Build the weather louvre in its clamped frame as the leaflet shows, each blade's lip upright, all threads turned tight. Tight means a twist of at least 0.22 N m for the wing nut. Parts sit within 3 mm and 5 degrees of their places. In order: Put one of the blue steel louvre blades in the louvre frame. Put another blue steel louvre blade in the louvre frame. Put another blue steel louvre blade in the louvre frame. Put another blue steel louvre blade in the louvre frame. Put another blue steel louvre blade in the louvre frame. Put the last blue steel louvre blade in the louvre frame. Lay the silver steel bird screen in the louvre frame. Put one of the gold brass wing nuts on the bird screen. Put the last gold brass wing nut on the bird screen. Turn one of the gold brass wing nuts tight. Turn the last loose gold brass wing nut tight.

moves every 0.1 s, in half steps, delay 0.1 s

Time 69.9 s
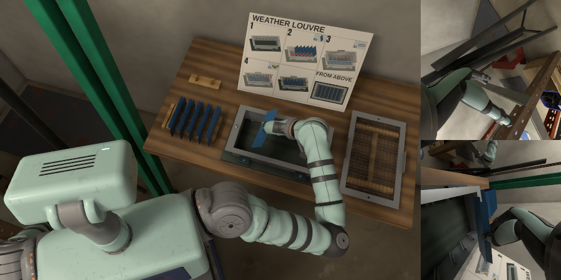C563 R535743381502582558401493514000t515534604i516544605m504540605e561723284 L367808344441549436550460423080t513510603i518411604m503410605e357750303

R497502500498472490500
R497504503499468489500
R497504503496468489500
R496502502496468489500
R496502502498472490500
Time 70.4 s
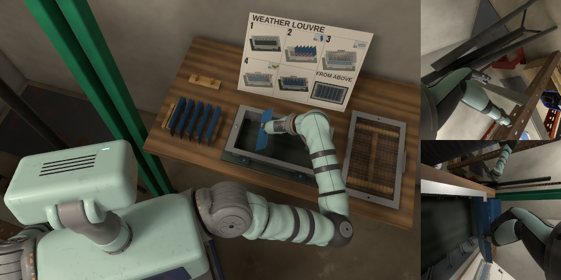C563 R534745382495583555401501488000t515534604i516544605m504540605e565718293 L367808344441549436550460423080t513510603i518411604m503410605e357750303

R493506502499484494500
R490508500500494497500
R488510498
R490508500
hold
